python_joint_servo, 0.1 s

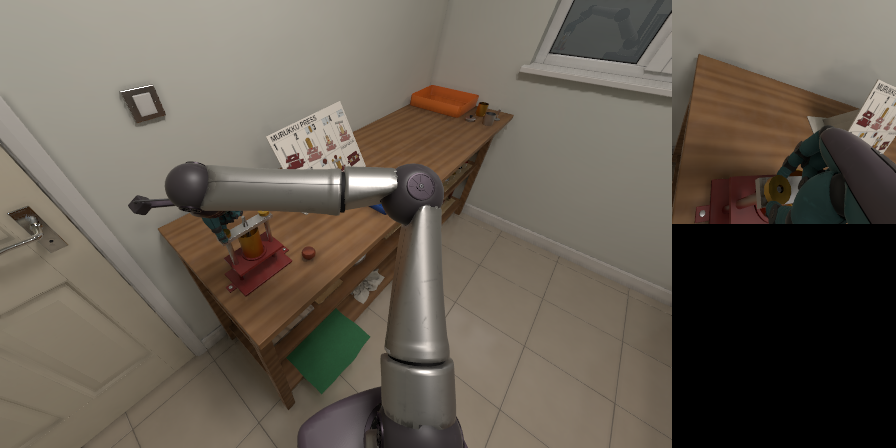R joints 16 52 92 89 -88 83 77, 529 277 196, 0 0 -100, 100 -1 0, 12, tips 14 27 124, 17 66 125, 7 44 67, -10 40 60, -21 40 54. Torso joints 618. Base. Camera 22 133 649, 70 -19 -68, -26 -97 0
arm.servo_j([0.279, 0.905, 1.614, 1.560, -1.529, 1.452, 1.342])
arm.gripper.move(0.012)
arm.move_thumb(0.014, 0.027, 0.124)
arm.move_index(0.017, 0.066, 0.125)
arm.move_middle(0.007, 0.044, 0.067)
arm.move_ring(-0.010, 0.040, 0.060)
arm.move_little(-0.021, 0.040, 0.054)
torso.move(0.618)
base.move(0.000, 0.000, 0.000)

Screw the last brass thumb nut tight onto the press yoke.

arm.servo_j([0.237, 0.881, 1.571, 1.537, -1.526, 1.499, 1.435])
arm.gripper.move(0.000)
arm.move_thumb(0.017, 0.053, 0.115)
arm.move_index(0.019, 0.044, 0.117)
arm.move_middle(0.007, 0.044, 0.064)
arm.move_ring(-0.010, 0.041, 0.057)
arm.move_little(-0.021, 0.041, 0.052)
